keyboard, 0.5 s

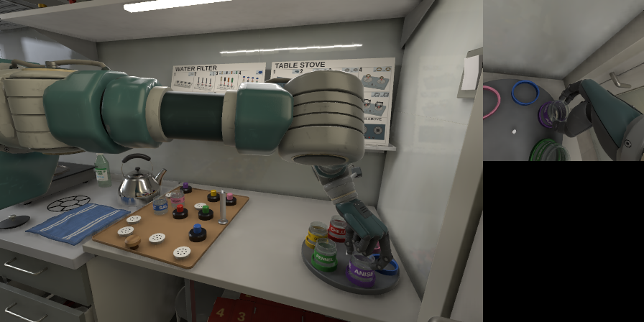R 290 363 476, 0 100 0, 60 0 -80, 44, tips 15 16 125, 24 75 126, 6 74 125, -10 43 56, -22 41 51. Base. Camera 1303, 0 27 96, 100 0 0

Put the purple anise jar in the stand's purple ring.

> a14 r37 w8 q1 z15 thumb 1 -9 0 index 0 11 0 middle 0 11 0 ring 0 -1 4 little -1 1 1
